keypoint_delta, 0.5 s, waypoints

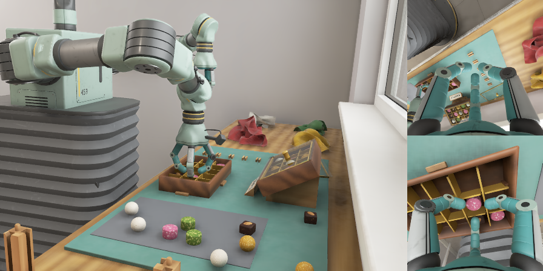R -21 341 999, 0 100 0, -89 0 -45, 39, tips 0 -27 133, 24 13 133, -24 14 133. L 4 154 1382, 0 100 0, 31 0 95, 15, tips 0 15 147, 14 -8 147, -13 -8 147. Base. Camera 384, 1 22 97, 100 -4 0

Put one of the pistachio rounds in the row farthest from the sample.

R500479331485499524513499474t500498500i502502500m498501500 L500500500501500504498500495t500501500i499501500m501501500 B500500500
